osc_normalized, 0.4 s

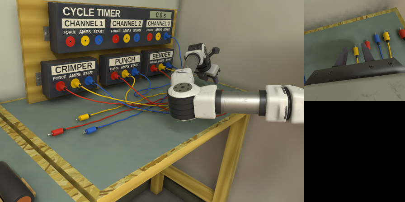R 575 -486 56, -28 -71 -65, -93 36 1, 42. Base. Camera 474 673 378, 29 -88 -38, -93 -35 9

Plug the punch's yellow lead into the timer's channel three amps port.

[0.003, -0.003, -0.193, 0.000, 0.000, 0.000, 0.49, 0.000, 0.000, 0.000]
